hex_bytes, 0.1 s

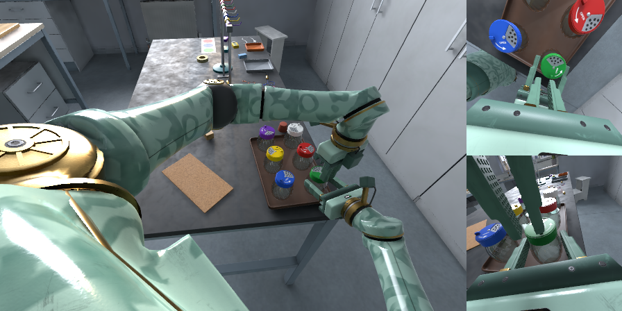R 250 528 394, -35 28 89, 93 0 36, 62. L 250 467 367, -1 100 0, 89 1 46, 15. Camera 583, 0 73 68, 100 0 0

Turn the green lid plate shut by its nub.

80080080080080080087781C81380880F7E6800DD2
